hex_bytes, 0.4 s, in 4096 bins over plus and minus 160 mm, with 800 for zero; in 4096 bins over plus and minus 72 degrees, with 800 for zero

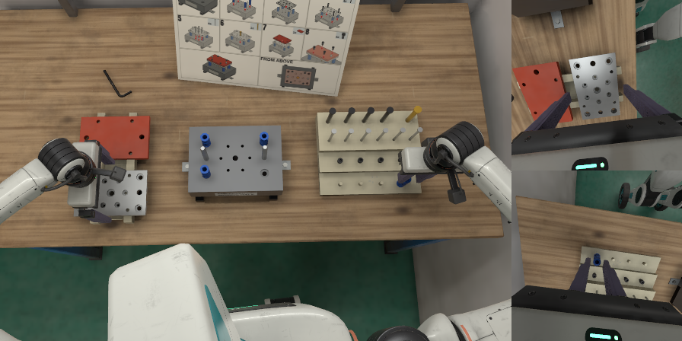R 364 1019 245, 0 100 0, -100 0 -2, 30. L -342 1039 218, 0 100 0, 2 0 -100, 128. Base. Camera 1104, 1 97 25, 100 -1 0

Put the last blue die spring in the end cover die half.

7F680D90A800800800C36800800800800800800000800800800
